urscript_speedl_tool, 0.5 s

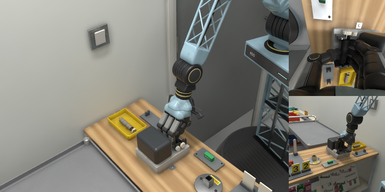R 66 919 939, -16 98 -16, -76 -22 -61, 15, tips 0 1 167, 30 40 179, 0 39 179, -30 38 179. Camera 975, -4 61 79, 100 7 0

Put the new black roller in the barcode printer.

speedl(in_tool([0.000, 0.000, 0.000, 0.00, 0.00, 0.00]), a=5)
rq_move(210)
set_thumb([0.000, -0.026, 0.015])
set_index([0.000, 0.026, 0.002])
set_middle([0.000, 0.025, 0.002])
set_ring([0.000, 0.027, 0.002])
